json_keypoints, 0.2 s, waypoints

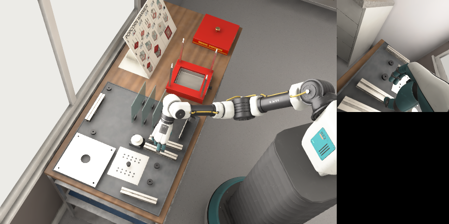R 537 -324 110, 0 1 -100, 64 77 1, 37, tips 15 20 125, 23 73 126, 7 73 126, -10 40 67, -22 39 60. Base. Camera 840 318 1583, -22 -47 -86, -95 30 8
{"arm": {"points": [536.7, -325.1, 230.3, 518.8, -346.3, 110.1, 555.4, -302.0, 110.5], "thumb": [15.0, 20.4, 124.6], "index": [23.4, 72.6, 125.8], "middle": [6.6, 73.1, 125.7], "ring": [-10.0, 39.9, 66.5], "little": [-21.7, 39.5, 60.1]}, "base": [0.0, 0.0, 0.000]}

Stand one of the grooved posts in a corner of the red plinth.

{"arm": {"points": [535.3, -324.5, 208.3, 518.0, -346.1, 88.0, 554.7, -302.0, 88.5], "thumb": [15.2, 20.6, 124.9], "index": [23.4, 72.8, 125.8], "middle": [6.6, 73.3, 125.7], "ring": [-10.0, 40.0, 66.8], "little": [-21.5, 39.5, 60.2]}, "base": [0.0, 0.1, 0.000]}
